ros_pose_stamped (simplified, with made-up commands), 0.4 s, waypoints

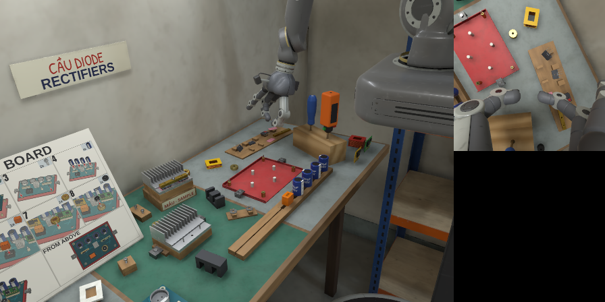R 535 -170 115, 17 23 -96, 83 -55 1, 30, tips 0 -28 158, 30 125 156, 0 25 160, -30 125 156. Base. Camera -41 796 570, 56 -70 -44, -80 -60 -7
pose: {position: {x: 0.5353, y: -0.1701, z: 0.1152}, orientation: {x: -0.872, y: -0.468, z: -0.130, w: 0.064}}
gripper: {position: 0.0296}
thumb: {thumb_x: 0.0000, thumb_y: -0.0280, thumb_z: 0.1582}
index: {index_x: 0.0303, index_y: 0.1251, index_z: 0.1564}
middle: {middle_x: 0.0000, middle_y: 0.0249, middle_z: 0.1604}
ring: {ring_x: -0.0303, ring_y: 0.1251, ring_z: 0.1564}
base: {forward: 0.0000, left: 0.0000, turn_left: 0.000}

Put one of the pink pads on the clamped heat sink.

pose: {position: {x: 0.5508, y: -0.1888, z: 0.0967}, orientation: {x: -0.962, y: -0.258, z: -0.086, w: 0.034}}
thumb: {thumb_x: 0.0000, thumb_y: -0.0279, thumb_z: 0.1579}
index: {index_x: 0.0303, index_y: 0.1242, index_z: 0.1564}
middle: {middle_x: 0.0000, middle_y: 0.0248, middle_z: 0.1605}
ring: {ring_x: -0.0303, ring_y: 0.1242, ring_z: 0.1564}
